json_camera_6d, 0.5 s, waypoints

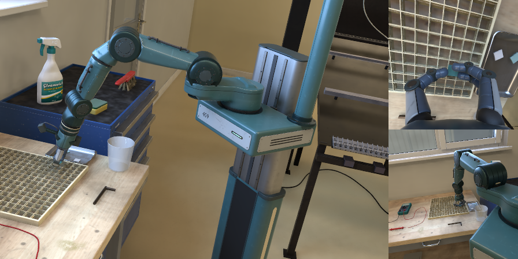R -438 105 1392, -41 81 42, -3 -47 88, 10, tips 0 -15 108, 10 4 108, -10 13 110. Camera 738, 15 -91 -38
{"arm": {"position": [-0.438, 0.105, 1.392], "rotation": [-0.910, -0.351, -0.223, -0.033, -0.475, 0.880], "gripper": 0.010, "thumb": [0.000, -0.015, 0.108], "index": [0.010, 0.004, 0.108], "middle": [-0.010, 0.013, 0.110]}}

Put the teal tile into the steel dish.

{"arm": {"position": [-0.428, 0.070, 1.497], "rotation": [-0.911, -0.353, -0.214, -0.023, -0.474, 0.880], "gripper": 0.000, "thumb": [0.000, -0.012, 0.107], "index": [0.010, 0.005, 0.108], "middle": [-0.010, 0.008, 0.108]}}
